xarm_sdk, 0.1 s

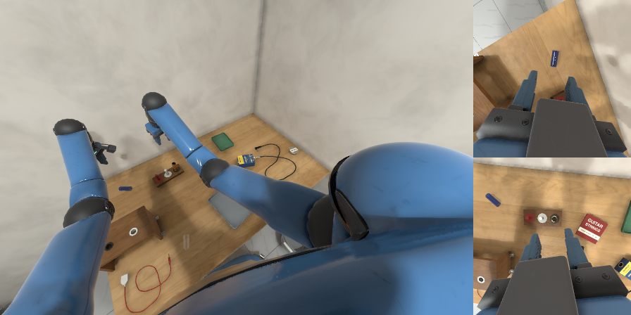R 724 32 1078, 31 15 -94, 44 -90 0, 42. L 735 325 1018, 11 20 -97, 88 -47 0, 50. Base. Camera 99 -34 1588, 56 -28 -78, -45 -89 0
right.set_servo_cartesian([723.9, 32.2, 1077.5, -180.0, -20.4, 25.8])
right.set_gripper_position(382)
left.set_servo_cartesian([735.2, 324.6, 1017.7, -179.9, -13.1, 61.7])
left.set_gripper_position(449)
base.move(0.0, 0.0, 0.0)

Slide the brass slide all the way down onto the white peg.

right.set_servo_cartesian([724.3, 32.3, 1055.1, -180.0, -20.4, 25.8])
left.set_servo_cartesian([735.6, 324.7, 995.2, -179.9, -13.1, 61.6])
